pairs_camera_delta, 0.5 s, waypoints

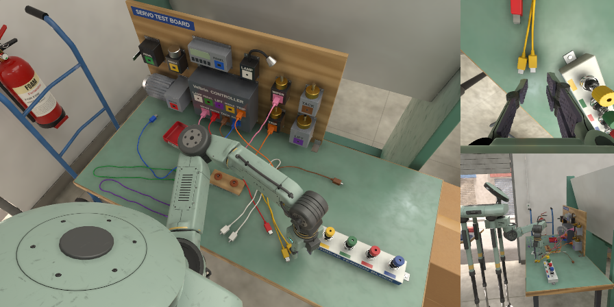R 210 285 931, 10 62 78, 88 -43 22, 35. Base. Camera 1008, -6 -56 -83

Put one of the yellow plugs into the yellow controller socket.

position x=+7 y=+28 z=+31 rotation rx=+0.0 ry=+0.0 rz=-0.1
